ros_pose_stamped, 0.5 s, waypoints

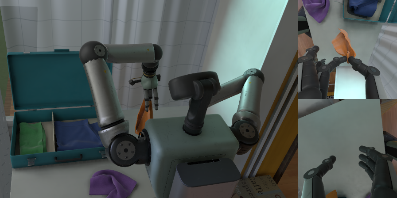R 379 -239 164, 10 -20 -98, -98 16 -14, 59, tips 0 -39 145, 23 38 147, 0 38 146, -23 38 147. L 498 18 420, 14 -11 -98, 99 1 14, 1, tips 0 11 143, 23 -78 145, 0 -8 144, -23 -77 145. Base. Camera -670 447 1320, 76 -28 -59, -26 -96 13
right_pose: {position: {x: 0.3787, y: -0.2389, z: 0.1636}, orientation: {x: 0.638, y: -0.762, z: 0.109, w: 0.023}}
right_gripper: {position: 0.0593}
right_thumb: {thumb_x: 0.0000, thumb_y: -0.0394, thumb_z: 0.1450}
right_index: {index_x: 0.0230, index_y: 0.0379, index_z: 0.1467}
right_middle: {middle_x: 0.0000, middle_y: 0.0377, middle_z: 0.1465}
right_ring: {ring_x: -0.0230, ring_y: 0.0376, ring_z: 0.1467}
left_pose: {position: {x: 0.4976, y: 0.0180, z: 0.4203}, orientation: {x: 0.704, y: 0.704, z: 0.009, w: 0.089}}
left_gripper: {position: 0.0006}
left_thumb: {thumb_x: 0.0000, thumb_y: 0.0107, thumb_z: 0.1427}
left_index: {index_x: 0.0230, index_y: -0.0777, index_z: 0.1449}
left_middle: {middle_x: 0.0000, middle_y: -0.0076, middle_z: 0.1440}
left_ring: {ring_x: -0.0230, ring_y: -0.0770, ring_z: 0.1447}
base: {forward: 0.0000, left: 0.0000, turn_left: 0.000}

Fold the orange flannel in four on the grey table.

right_pose: {position: {x: 0.3787, y: -0.2387, z: 0.1637}, orientation: {x: 0.638, y: -0.762, z: 0.109, w: 0.023}}
right_gripper: {position: 0.0602}
right_thumb: {thumb_x: 0.0000, thumb_y: -0.0398, thumb_z: 0.1450}
right_index: {index_x: 0.0230, index_y: 0.0382, index_z: 0.1467}
right_middle: {middle_x: 0.0000, middle_y: 0.0385, middle_z: 0.1465}
right_ring: {ring_x: -0.0230, ring_y: 0.0384, ring_z: 0.1468}
left_pose: {position: {x: 0.4970, y: 0.0168, z: 0.4206}, orientation: {x: 0.701, y: 0.707, z: 0.006, w: 0.088}}
left_gripper: {position: 0.0000}
left_thumb: {thumb_x: 0.0000, thumb_y: -0.0118, thumb_z: 0.1299}
left_index: {index_x: 0.0230, index_y: -0.0780, index_z: 0.1448}
left_middle: {middle_x: 0.0000, middle_y: 0.0253, middle_z: 0.1220}
left_ring: {ring_x: -0.0230, ring_y: -0.0779, ring_z: 0.1446}
base: {forward: 0.0003, left: 0.0000, turn_left: 0.000}
